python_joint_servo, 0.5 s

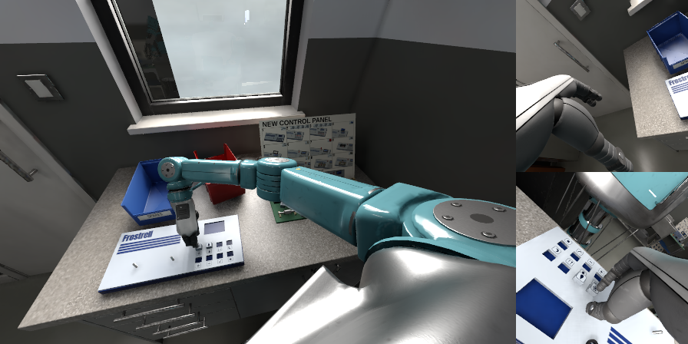R joints 69 10 -73 57 98 -100 -109, 434 -61 60, 0 0 -100, -91 42 0, 12, tips 15 28 124, 15 66 126, 7 44 68. L joints 72 65 -32 124 74 -104 45, 419 320 352, 0 0 -100, -100 0 0, 96, tips 15 12 123, 21 -106 124, 4 -106 125. Torso joints 411. Base. Head -37 41. Camera 104 -50 566, 60 -45 -66, -60 -80 0
right.servo_j([1.202, 0.172, -1.278, 0.994, 1.712, -1.742, -1.901])
right.gripper.move(0.012)
right.move_thumb(0.015, 0.028, 0.124)
right.move_index(0.015, 0.066, 0.126)
right.move_middle(0.007, 0.044, 0.068)
left.servo_j([1.256, 1.141, -0.550, 2.162, 1.288, -1.807, 0.786])
left.gripper.move(0.096)
left.move_thumb(0.015, 0.012, 0.123)
left.move_index(0.021, -0.106, 0.124)
left.move_middle(0.004, -0.106, 0.125)
torso.move(0.411)
base.move(0.000, 0.000, 0.000)
head.move(-0.643, 0.719)

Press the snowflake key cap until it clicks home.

right.servo_j([1.191, 0.158, -1.284, 0.953, 1.697, -1.731, -1.932])
right.move_middle(0.006, 0.043, 0.073)
left.servo_j([1.257, 1.137, -0.552, 2.158, 1.286, -1.808, 0.784])
